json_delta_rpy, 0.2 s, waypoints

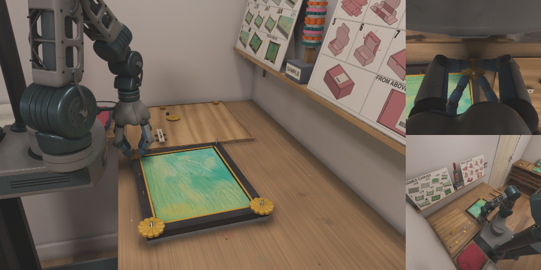R 258 40 55, 0 0 -100, 71 70 0, 37, tips 0 -27 156, 28 0 156, 0 29 156, -28 0 156. Base. Camera 256 -844 520, 21 87 -44, 97 -23 1

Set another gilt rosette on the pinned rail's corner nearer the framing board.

{"arm": {"position": {"x": -0.8, "y": -0.4, "z": 0.2}, "rotation": {"roll": 0.0, "pitch": 0.1, "yaw": 0.0}, "grip": 0.35, "thumb": {"thumb_x": 0.0, "thumb_y": -13.0, "thumb_z": 0.9}, "index": {"index_x": 11.5, "index_y": 0.0, "index_z": 0.4}, "middle": {"middle_x": 0.0, "middle_y": 10.5, "middle_z": 0.5}, "ring": {"ring_x": -11.0, "ring_y": 0.0, "ring_z": 0.5}}, "base": {"forward": -0.1, "left": 0.0, "turn_left": 0.0}}
